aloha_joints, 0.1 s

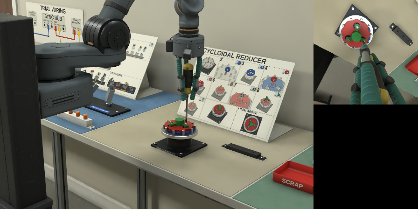R joints 36 -27 24 125 -10 35 -98, 486 -139 190, 1 -1 -100, 99 -16 1, 26. Torso joints 892. Base. Camera -650 -1079 655, 69 65 -32, 69 -72 1
[0.625, -0.471, 0.425, 2.173, -0.168, 0.619, -1.718, 0.20, 0.892, 0.000, 0.000, 0.000]

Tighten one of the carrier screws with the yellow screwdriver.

[0.556, -0.373, 0.428, 2.194, -0.160, 0.595, -1.222, 0.00, 0.891, 0.000, 0.000, 0.000]
